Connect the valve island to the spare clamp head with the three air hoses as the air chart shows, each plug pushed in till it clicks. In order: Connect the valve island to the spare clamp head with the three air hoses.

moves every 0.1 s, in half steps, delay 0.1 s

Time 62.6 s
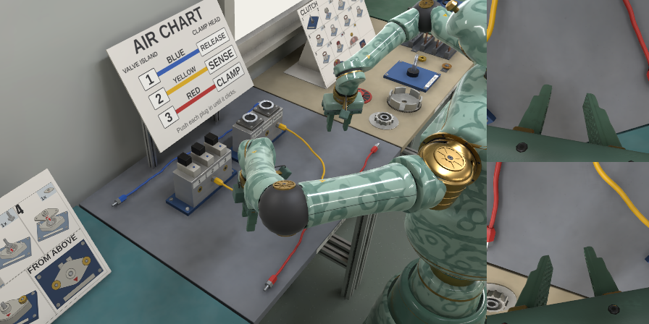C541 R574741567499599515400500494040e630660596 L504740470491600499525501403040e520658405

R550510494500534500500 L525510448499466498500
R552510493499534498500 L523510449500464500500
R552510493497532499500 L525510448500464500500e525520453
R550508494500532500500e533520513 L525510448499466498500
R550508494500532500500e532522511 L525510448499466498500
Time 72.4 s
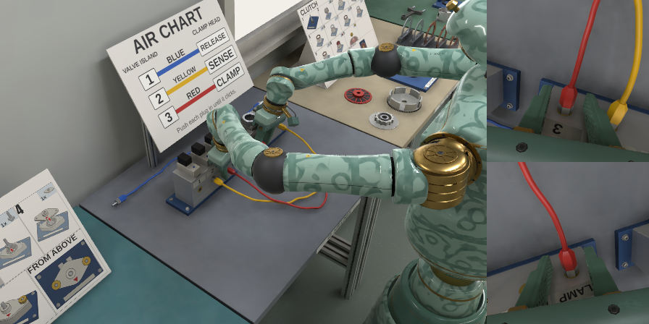C541 R514746554476597492441478422040e598676561 L491744524505597523439521423040e517674447

R512478497 L506478490
R526458496501500502500 L510458478
R545448509504498502500 L509446464500494500500
R561452525505498504496 L504448456497488499500
R569472550509496507500 L493468453496482498500
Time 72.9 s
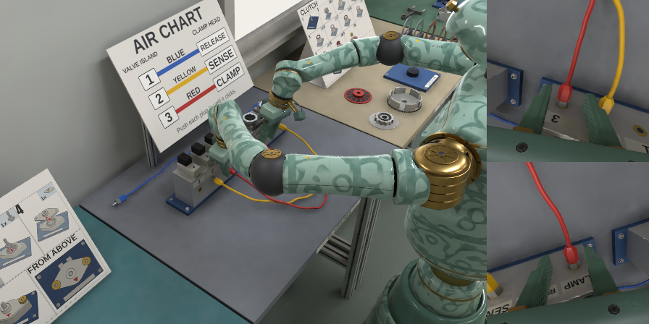C541 R519739554474596493442479421040e602669571 L492737520504597523441521422040e516670440

R570496568511494507497 L484492456496478498500e497484467
R567508574512494509500 L477504458497474499500e498488473
R568512576514494508497e575500560 L477506458495474499500
R568510576514494508500 L476504456495474499500
R568514576514494508496 L476506456496474500500
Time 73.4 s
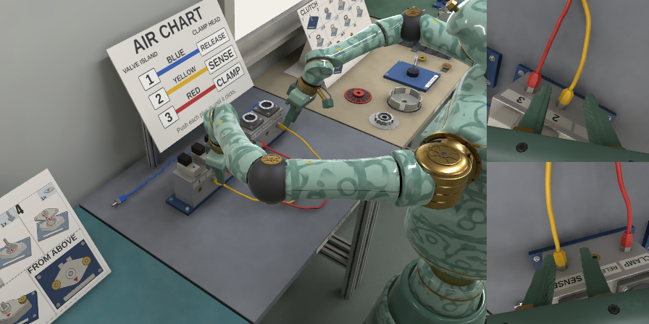C541 R537737572466594502447483417030e622664591 L488734508501598520459519411040e515665431

R564512574512494509500 L477504458496474500500
R567514574512494509497 L477506458497474499500
R567514574514494508500 L477506458497474499500
R565514575514496508497 L477506458495474499500
R565514575514496508500 L477504458495476499500
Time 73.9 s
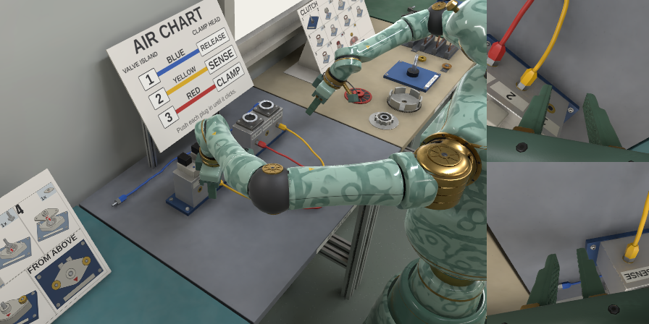C541 R558741595457589513454491412020e649665603 L480736494496599516486515402040e515665423

R565514575514494508500 L477504458496476500500
R563512572512494509500 L479506457496474500500
R559512565512496509500 L481504460497476499500
R547510552511496507500 L483502468497482499500
R533506536508498505500 L488502479497488499500
